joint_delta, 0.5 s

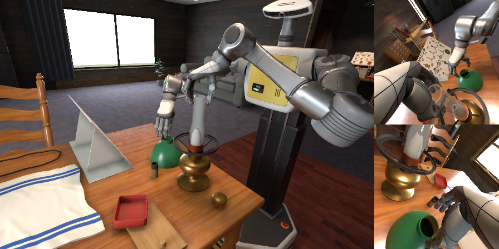R joints 28 61 -40 132 49 -65 29, 544 -218 907, 0 0 -100, 79 61 0, 71, tips 11 7 134, 25 95 136, 6 95 135, -11 95 131. L joints 69 40 -44 127 70 -85 37, 542 -9 1115, 0 1 -100, -56 83 1, 36, tips 14 -26 134, 26 -77 135, 7 -78 135, -11 -73 132. Torso joints 727. Base. Camera 1005 504 1317, -57 -72 -40, -79 61 5

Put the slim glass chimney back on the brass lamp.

R477485486479470523486489t500509499i500494500m500495500r500497500 L500500500499500500500504t500502499i500499500m500498500r500498500 B500500500
